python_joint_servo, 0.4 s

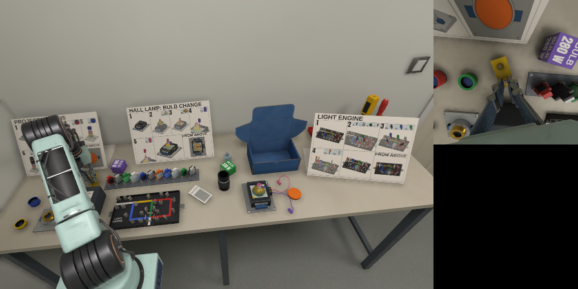R joints -27 59 4 71 -4 51 12, 563 308 37, -1 1 -100, 35 -94 -1, 12. Torso joints 440. Base. Camera -202 -294 896, 73 -2 -68, -8 -100 -5
arm.servo_j([-0.477, 1.024, 0.075, 1.237, -0.069, 0.887, 0.204])
arm.gripper.move(0.012)
torso.move(0.440)
base.move(0.000, 0.000, 0.000)

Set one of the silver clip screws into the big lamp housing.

arm.servo_j([-0.471, 1.025, 0.080, 1.235, -0.065, 0.891, 0.199])
arm.gripper.move(0.006)
